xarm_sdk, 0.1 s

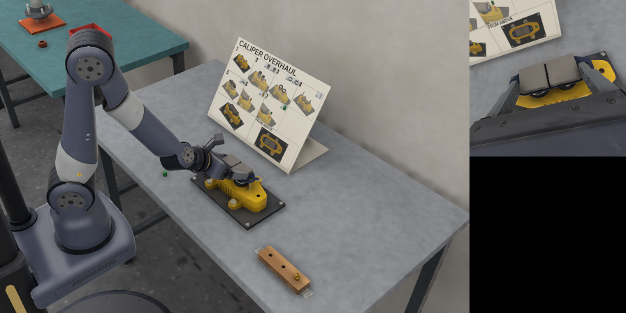R 477 -122 107, 80 1 -60, 1 -100 -1, 100. Base. Camera -194 -954 1043, 49 59 -64, 77 -63 0
arm.set_servo_cartesian([477.4, -121.9, 107.3, -179.5, -53.3, 0.4])
arm.set_gripper_position(770)
base.move(0.0, 0.0, 0.0)

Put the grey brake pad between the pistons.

arm.set_servo_cartesian([476.9, -121.1, 102.7, -179.5, -53.5, 0.3])
arm.set_gripper_position(669)
base.move(-0.1, 0.0, 0.0)
